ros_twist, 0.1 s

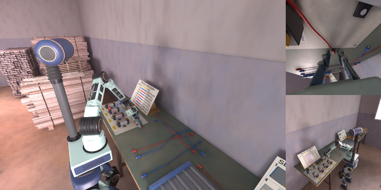R 459 195 24, 27 -59 -76, 91 41 0, 27. Base. Camera -14 -695 818, 45 78 -43, 86 -50 -2

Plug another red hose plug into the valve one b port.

twist: {linear: {x: 0.000, y: 0.000, z: 0.000}, angular: {x: -0.04, y: -0.02, z: -0.01}}
gripper: {position: 0.017}
cmd_vel: {linear: {x: 0.000, y: 0.000}, angular: {z: 0.00}}
